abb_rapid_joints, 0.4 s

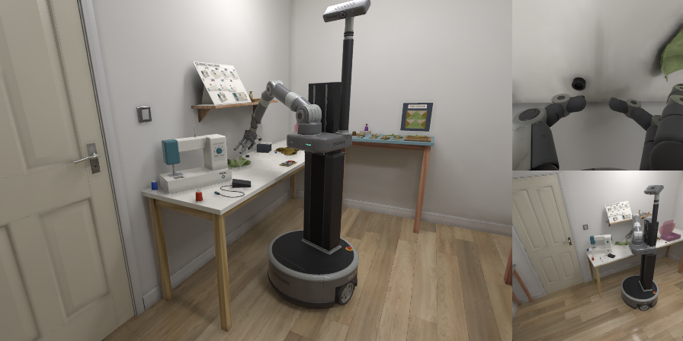R joints 101 60 -5 70 18 40 -150, -64 -760 75, 13 -35 -93, 96 27 3, 36, tips 0 -31 158, 30 123 158, 0 28 160, -30 123 158. Torso joints 772. Base. Camera 1325 1055 533, -61 -75 -27, -77 64 -3
MoveAbsJ [100.8,60.5,-4.8,69.7,18.3,40.1,-149.7], vmax, fine, tool0;
g_MoveTo 35.7;
Set_thumb [0.0,-30.7,158.0];
Set_index [30.3,123.3,158.3];
Set_middle [0.0,28.3,159.9];
Set_ring [-30.3,123.3,158.3];
Set_torso [771.9];
Set_base [0.0,0.0,0.0];

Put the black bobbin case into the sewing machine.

MoveAbsJ [101.1,68.4,-6.6,58.2,19.3,40.5,-144.1], vmax, fine, tool0;
g_MoveTo 36.2;
Set_thumb [0.0,-30.8,157.8];
Set_index [30.3,125.2,156.5];
Set_middle [0.0,28.5,160.4];
Set_ring [-30.3,125.2,156.5];
